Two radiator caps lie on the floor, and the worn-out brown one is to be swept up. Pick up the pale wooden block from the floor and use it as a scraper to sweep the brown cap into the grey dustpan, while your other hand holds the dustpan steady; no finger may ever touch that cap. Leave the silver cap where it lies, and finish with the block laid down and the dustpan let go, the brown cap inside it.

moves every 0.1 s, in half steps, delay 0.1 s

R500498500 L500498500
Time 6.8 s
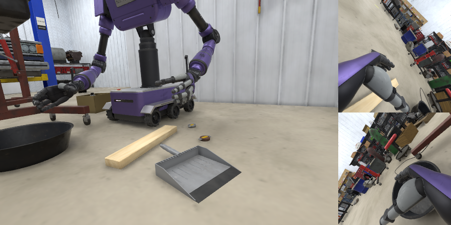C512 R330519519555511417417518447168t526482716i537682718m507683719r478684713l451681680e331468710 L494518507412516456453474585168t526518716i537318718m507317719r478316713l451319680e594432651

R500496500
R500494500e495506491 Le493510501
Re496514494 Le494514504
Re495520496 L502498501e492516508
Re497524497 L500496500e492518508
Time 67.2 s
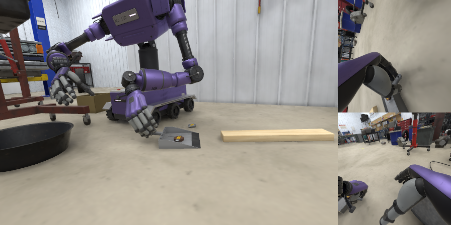C512 R368522520567574492488500401168t526481716i537681719m506683719r478684712l451680681e261439661 L463580503549586512513479597026t527445718i537393720m507393719r479394713l452390691e543503579

Lt499496500i500498500m500505500r500505500l500505500
Lt500496500m500505500r500505500l500505500
Lt500495500m500501500r500505500l500505500
Lt501494498i500505499m500501499r500501500l500501500
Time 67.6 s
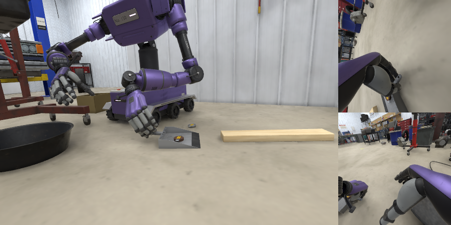C512 R368522520567574492488500401168t526481716i537681719m506683719r478684712l451680681e261439661 L463580503549586512513479597022t526442718i537391720m507397720r478400713l452396691e543503579

Lt502481494i500512497m500505498
Lt503469489i499517495m500509496
Lt503466487i499517494m501511495
Lt503466487i499518493m501512495r500501500l500501500
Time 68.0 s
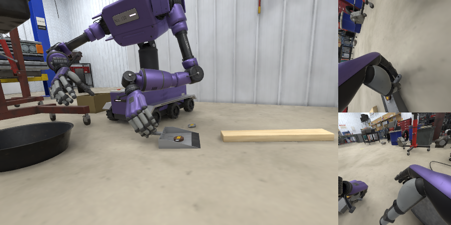C512 R368522520567574492488500401168t526481716i537681719m506683719r478684712l451680681e261439661 L463580503549587512513480597017t527439717i536394719m507397719r478400713l452396691e543503579

Lt503467488i499519494
hold
hold
L505488493500502500500e501498483
L510478483500506500500
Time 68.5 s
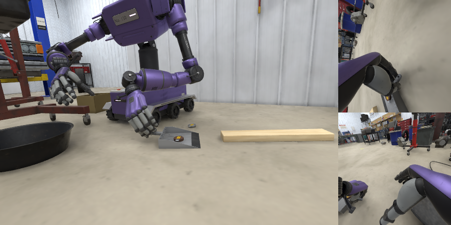C512 R368522520567574492488500401168t526481716i537681719m506683719r478684712l451680681e261439661 L464579503549587511514480597017t527438717i536394719m507397719r479401713l452397691e545503578

L520480454500516500500
L530490432502526501500
L539494417502530501500
L542494414502532501500t500469488i499522492e567462433
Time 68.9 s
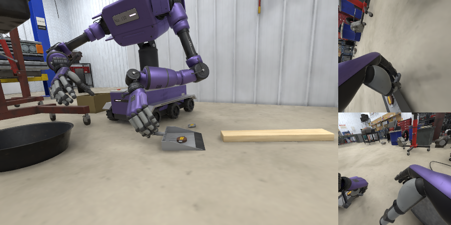C512 R368522520566574492488500401168t526481716i537681719m506683719r478684712l451680681e261439661 L468577492551586504527480594016t529437717i536393720m507398719r479401713l452397691e551500572

L543494412501534503500e569454432
L543494412498532504500e570450437
L543494412498532504500
L543496412498534504500
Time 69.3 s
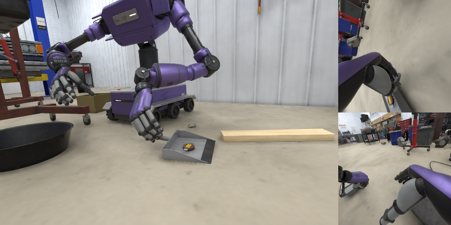C512 R368522520566574492488500401168t526481716i537681719m506683719r478684712l451680681e261439661 L478577470550586491552478583016t529437716i536392720m507398719r478401713l452397691e570487554

L543498412498534504500
L545498413498532505500t498470489
L543498418498530505500
L539498426498528504500
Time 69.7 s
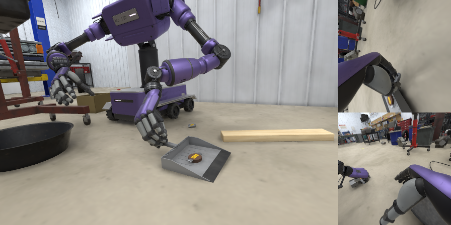C512 R368522520566574491487500401168t526481716i537681719m506683719r478684712l451680681e261439661 L487577451547586479571478567016t529437717i536393720m507398719r478401713l452397691e582474542

L527504449498520504500
L514510473498510505500
L505510493
hold
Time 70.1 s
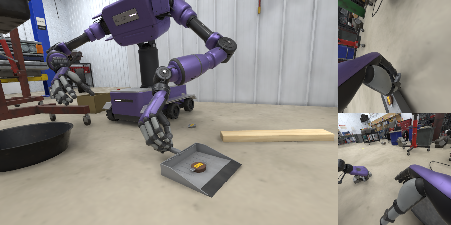C512 R368522520566574491487500401168t526481716i537681719m506683719r478684712l451680681e261439661 L490579443543587475577479561016t529437717i536393720m507399719r478401713l452397691e586469538

hold
Lt497469489i500522492
hold
L500496500503502499500
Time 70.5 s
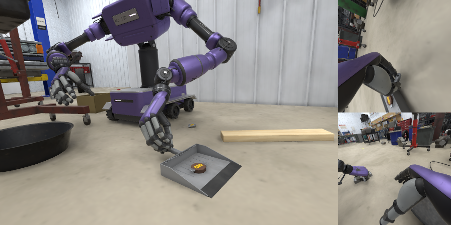C512 R368522520566574492488500401168t526481716i537681719m506683719r478684712l451680681e261439661 L491579443542587474577481561016t529437717i536393720m507399719r478401713l452397691e586469539

Lt498484495i500511497m500505498
L500498500t500500499i499500500m500501500
Lt500501500i500499500m500498500r500498500l500498500
L500498500500500500500t499502500i500497500m500497500r500497500l500497500
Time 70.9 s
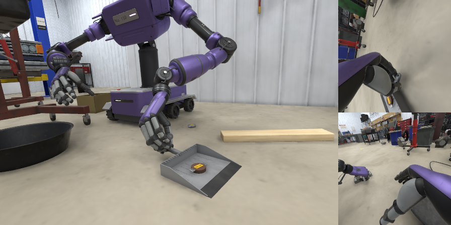C512 R368522520566574492488500401168t526481716i537681719m506683719r478684712l451680681e261439661 L490579443543587474577480560018t529440717i536392720m507398719r478401713l452397691e586469539

Lt499502500i500496500m500496500r500495500l500495500
Lt499508500i500493499m500491500r500488500l500488500
Lt498516500i500489499m500485500r500487499l501486500
Lt498513500i501492499r500486500l500486500
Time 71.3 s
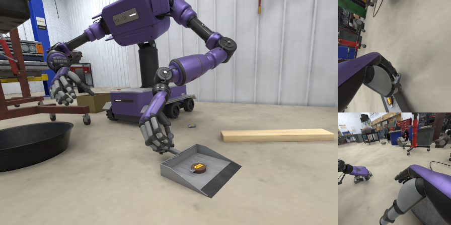C512 R368522520567574492488500401168t526481716i537681719m506683719r478684712l451680681e261439661 L490579443543587474577480560037t528449717i536383719m507387719r478389713l452384691e586469538

Li500497500r500490500l500491500
Lm500498500
L499492502
L499478502
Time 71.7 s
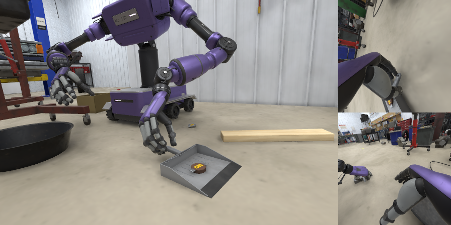C512 R368522520567574492488500401168t526481716i537681719m506683719r478684712l451680681e261439661 L490579443543587474577480560050t527456717i536380719m507380719r478379713l452376691e586469538

L497452501e504486480
L497424503
L496404505
L494394504i501500500
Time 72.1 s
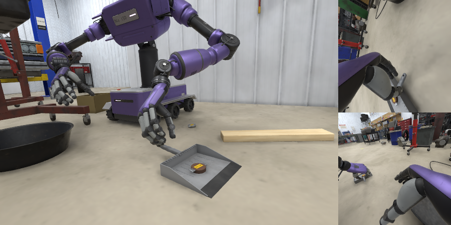C512 R368522520567574492488500401168t526481716i537681719m506683719r478684712l451680681e261439661 L489564444541587473578482560050t526456717i536380719m507380719r478379713l452375691e592462535

L494396504t500509500i501491500m500491500r500491500l500491500
L496400505t500517500i500482500m500482500r500483500l500483500
L497418503t500524500i500476500m500478500r500477500l500477500
L497442501t500526500i500475500m500476500r500478501l500478499
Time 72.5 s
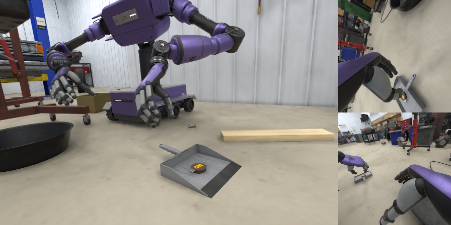C512 R368522520567574492488500401168t526481716i537681719m506683719r478684712l451680681e261439661 L488543445541587473578482560084t526473717i537362719m507363719r478362713l452357692e596453530

L502470501t500526500i500475500m500475500r500475500l500481498
Lt500526500i500475500m500474500r500476499l500483495
L501496498t501520501i500476500m500474500r500479499l500482493
Lt501514500i500486500m500480500r500479500l499482492
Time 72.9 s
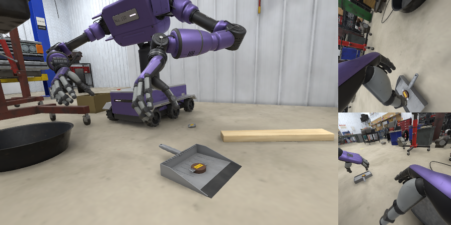C512 R368522520566574492488500401168t526481716i537681719m506683719r478684712l451680681e261439661 L488539445542587474577481560154t526507718i537326720m507329719r478330713l452331686e596452529

Lt500512498i500494499l499488494
Li500496499
hold
hold
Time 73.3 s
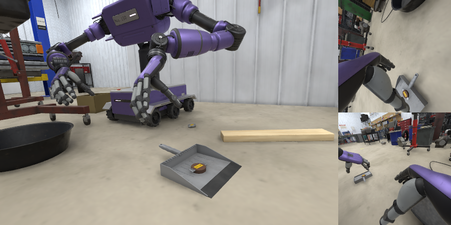C512 R368522520566574492488500401168t526481716i537681719m506683719r478684712l451680681e261439661 L488539445543587474577480560168t526518716i537319719m507318719r478316713l451320680e595452528

hold
hold
hold
hold
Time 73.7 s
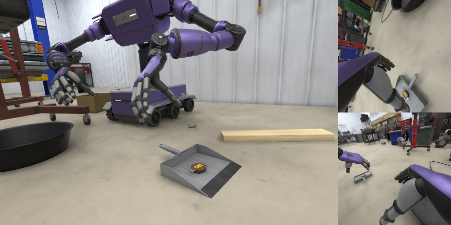C512 R368522520567574492488500401168t526481716i537681719m506683719r478684712l451680681e261439661 L488539445543587474577480560168t526519716i537317718m507318719r478316713l451319680e595452528

hold
hold
hold
hold
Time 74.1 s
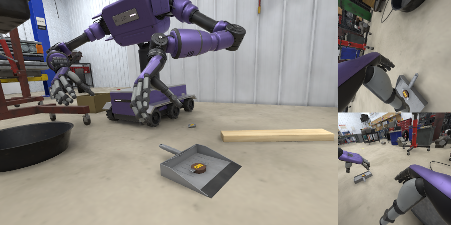C512 R368522520567574492488500401168t526481716i537681719m506683719r478684712l451680681e261439661 L488539445543587474577480560168t526519716i537317718m507318719r478316713l451319680e595452528

done
